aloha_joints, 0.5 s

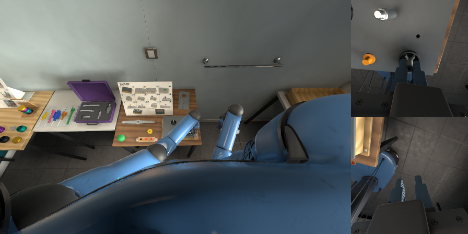R joints 35 -5 112 0 -107 -52, 340 -401 177, 0 0 -100, 28 -96 0, 22. L joints -53 29 54 0 -83 36, 392 -195 107, 0 1 -100, -29 -96 -1, 13. Torso joints 845. Base. Camera 93 -14 952, 45 -10 -89, -22 -98 0
[-0.923, 0.504, 0.935, -0.001, -1.446, 0.631, 0.14, 0.617, -0.089, 1.951, 0.000, -1.863, -0.901, 0.24, 0.845, 0.000, 0.000, 0.000]

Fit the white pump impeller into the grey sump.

[-0.923, 0.516, 0.879, -0.001, -1.401, 0.632, 0.00, 0.618, -0.089, 1.951, 0.000, -1.863, -0.902, 0.24, 0.845, 0.000, 0.000, 0.000]
